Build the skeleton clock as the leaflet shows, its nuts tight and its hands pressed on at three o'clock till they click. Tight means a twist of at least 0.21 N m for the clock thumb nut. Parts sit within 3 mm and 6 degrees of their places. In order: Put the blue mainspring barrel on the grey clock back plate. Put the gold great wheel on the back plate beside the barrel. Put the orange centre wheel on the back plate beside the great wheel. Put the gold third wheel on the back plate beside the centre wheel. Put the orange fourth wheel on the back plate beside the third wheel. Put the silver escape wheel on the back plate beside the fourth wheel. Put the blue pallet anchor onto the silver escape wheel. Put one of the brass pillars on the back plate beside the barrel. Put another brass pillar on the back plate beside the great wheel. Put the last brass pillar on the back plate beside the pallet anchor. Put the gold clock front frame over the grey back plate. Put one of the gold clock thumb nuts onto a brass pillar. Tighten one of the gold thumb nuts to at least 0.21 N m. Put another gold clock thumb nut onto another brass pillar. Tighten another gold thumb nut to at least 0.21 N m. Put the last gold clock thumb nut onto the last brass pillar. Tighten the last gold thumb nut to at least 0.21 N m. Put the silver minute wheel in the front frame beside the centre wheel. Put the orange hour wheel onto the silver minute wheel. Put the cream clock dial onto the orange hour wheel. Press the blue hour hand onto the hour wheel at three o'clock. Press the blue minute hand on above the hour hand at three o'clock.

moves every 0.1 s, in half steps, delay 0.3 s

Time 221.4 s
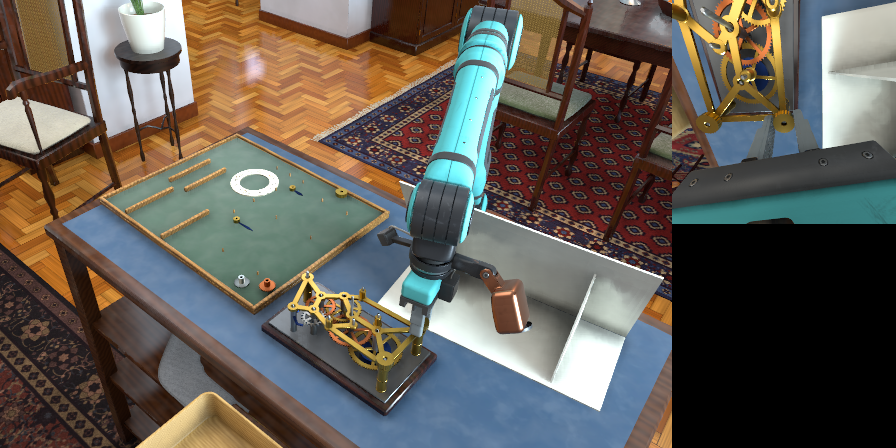C538 R544686418500600500548500588027

R499496502498628499500
R499496502498632499500
R499496502498634499500
R499496502500634500500
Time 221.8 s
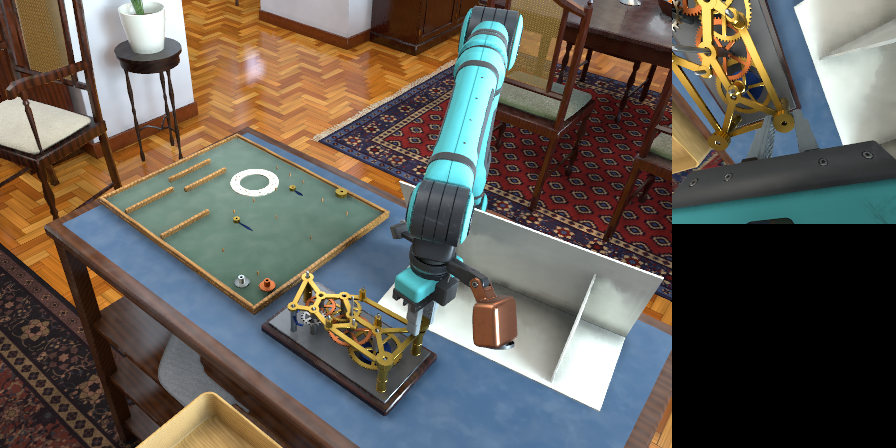C538 R544686418500600500583500556027

R499496502500636500500
R499496502500636500500
R499496502500636500500
R499496502499636502500
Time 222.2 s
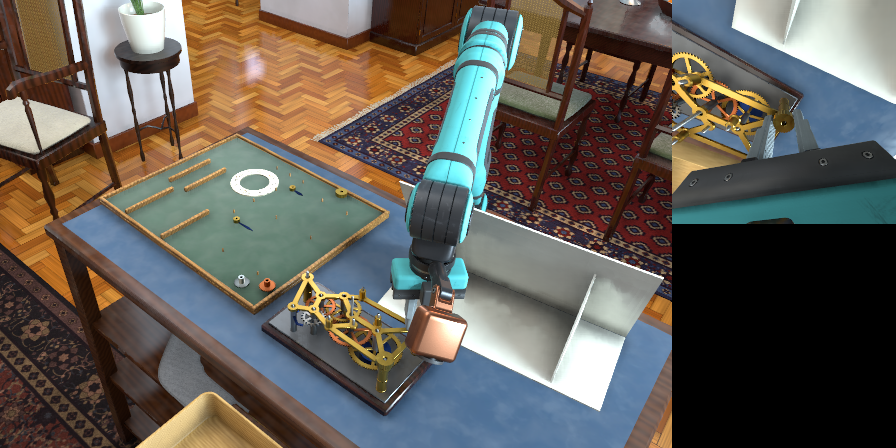C538 R544686418500600500600500496027

R499496502500636500500
R499496502500636500500
R499496502500634500500
R499496502500634500500
